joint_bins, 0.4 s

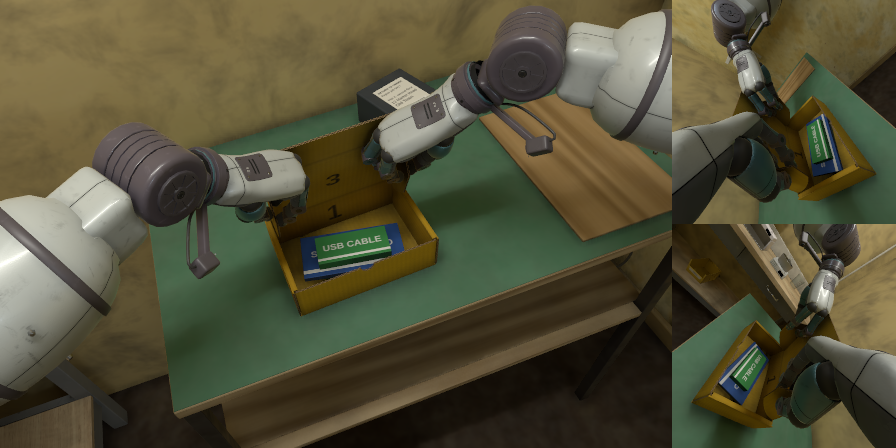R joints 85 40 -72 102 78 -52 -40, 736 -8 159, 39 4 -92, 1 100 5, 5, tips 21 46 151, 30 68 153, 6 74 154. L joints 78 59 -65 114 70 -49 -26, 703 193 165, 40 9 -91, -32 94 -5, 0, tips 19 -47 152, 37 -61 151, 6 -68 152. Torso joints 510. Base. Camera 197 147 710, 64 -5 -77, -20 -97 -10

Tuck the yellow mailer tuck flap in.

102 148 125 161 56 178 139 0 129 130 128 128 128 128 128 127 128 90 142 132 157 30 171 159 0 129 128 128 128 130 127 128 128 128 127 128 128 128
